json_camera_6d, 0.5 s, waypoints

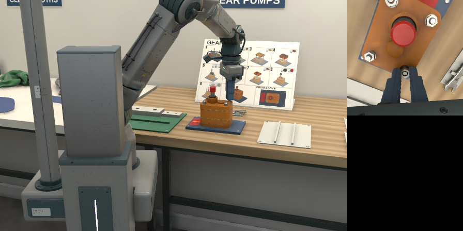R 206 -71 1463, 1 95 31, -20 -30 93, 12. Camera 492, -1 -95 -31
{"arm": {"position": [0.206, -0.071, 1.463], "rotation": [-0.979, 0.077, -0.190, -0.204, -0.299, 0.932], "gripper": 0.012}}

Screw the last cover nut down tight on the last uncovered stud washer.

{"arm": {"position": [0.206, -0.069, 1.464], "rotation": [-0.873, -0.134, 0.469, 0.487, -0.275, 0.829], "gripper": 0.000}}
